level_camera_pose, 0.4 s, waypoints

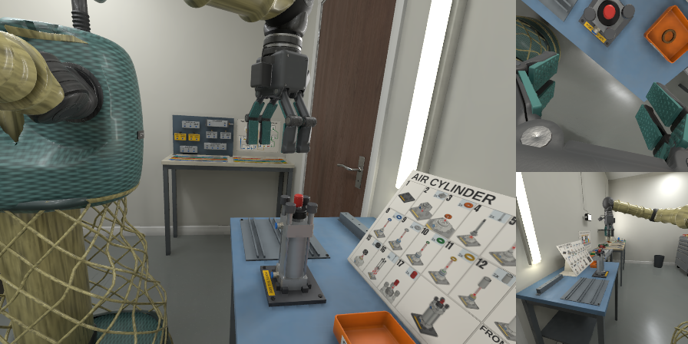R 33 46 423, 0 100 0, 53 0 -85, 100. Base. Camera 376, 1 22 97, 100 -6 0
R508511356500600500553500415100 B500500500

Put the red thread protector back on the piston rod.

done
